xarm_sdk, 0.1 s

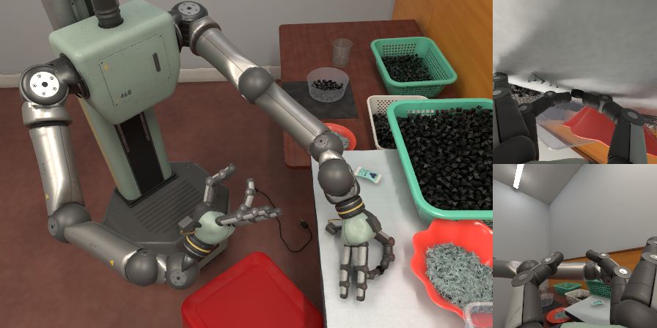R 641 -76 214, 1 76 65, 100 -1 0, 35, tips 0 -28 145, 23 103 129, 0 25 147, -23 103 129. L 923 69 9, 72 -13 -69, 5 99 -13, 14, tips 0 20 128, 23 -99 133, 0 -12 130, -23 -97 134. Camera 1073 -409 813, -54 44 -72, 68 73 -6
right.set_servo_cartesian([641.4, -76.1, 214.3, 0.0, -49.8, -90.4])
right.set_gripper_position(237)
right.move_thumb(0.0, -27.5, 144.6)
right.move_index(23.0, 102.6, 129.2)
right.move_middle(0.0, 25.3, 146.6)
right.move_ring(-23.0, 102.6, 129.2)
left.set_servo_cartesian([923.1, 68.5, 8.7, -169.1, 45.7, -174.8])
left.set_gripper_position(96)
left.move_thumb(0.0, 19.7, 128.2)
left.move_index(23.0, -98.7, 132.6)
left.move_middle(0.0, -12.3, 130.1)
left.move_ring(-23.0, -96.7, 134.4)

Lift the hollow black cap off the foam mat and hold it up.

right.set_servo_cartesian([642.2, -76.1, 213.8, -0.1, -49.8, -90.3])
right.set_gripper_position(238)
right.move_thumb(0.0, -27.0, 144.2)
right.move_index(23.0, 102.2, 129.5)
right.move_middle(0.0, 25.6, 146.7)
right.move_ring(-23.0, 102.2, 129.5)
left.set_servo_cartesian([923.2, 68.1, 7.3, -169.2, 45.4, -174.8])
left.set_gripper_position(0)
left.move_thumb(0.0, 17.5, 128.3)
left.move_index(23.0, -93.9, 136.3)
left.move_middle(0.0, -9.5, 129.0)
left.move_ring(-23.0, -96.9, 134.3)
